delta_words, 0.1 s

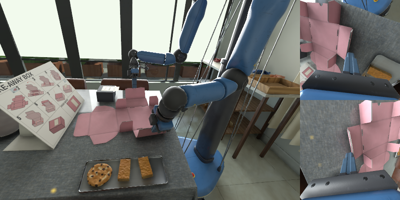R -85 394 893, 7 90 -43, 26 -43 -87, 0. L 48 394 459, -18 90 40, 27 43 -86, 0. Base. Camera 489, 3 48 88, 100 -7 0

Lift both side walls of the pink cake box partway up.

R right 13 up 16 near 38 tipnear 5 cw 1 tipleft 1 L left 11 up 16 away 38 tipaway 4 ccw 1 tipleft 4 B500500500
